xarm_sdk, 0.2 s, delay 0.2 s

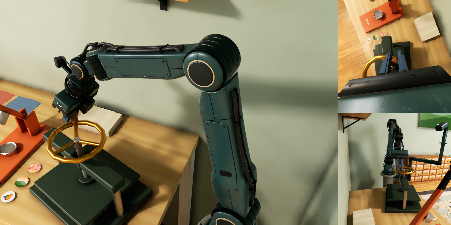R 404 283 265, 38 27 -88, 57 -82 0, 17. Camera -295 286 843, 69 -29 -66, -39 -92 0
arm.set_servo_cartesian([404.4, 282.5, 265.1, -180.0, -28.0, 34.8])
arm.set_gripper_position(134)

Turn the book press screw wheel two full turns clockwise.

arm.set_servo_cartesian([355.0, 224.2, 263.2, -180.0, -28.0, 32.3])
arm.set_gripper_position(0)
